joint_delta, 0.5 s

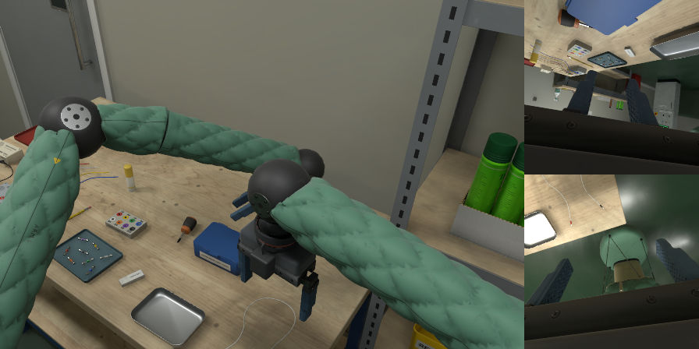R joints 119 30 -83 115 122 -98 90, 543 15 345, 0 0 -100, 0 -100 0, 110. L joints 127 26 -139 86 115 -115 -16, 790 321 191, -46 62 -64, -80 -60 0, 40. Torso joints 530. Camera 144 -273 940, 63 50 -59, 63 -77 2

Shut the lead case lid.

done
